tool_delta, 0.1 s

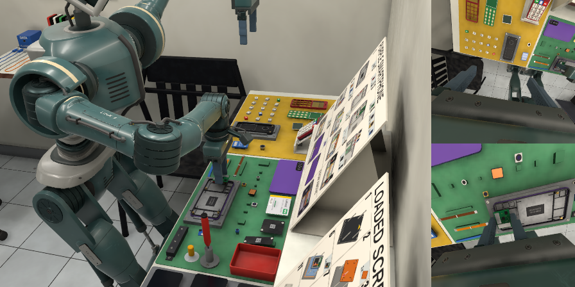R -32 712 1027, 1 100 0, -29 1 -96, 32. L 70 439 1369, 0 100 0, -29 0 -96, 110. Base. Camera 759, -3 51 86, 100 7 0

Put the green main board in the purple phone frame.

R492515506500500500498 L500500500500500500500 B500500500
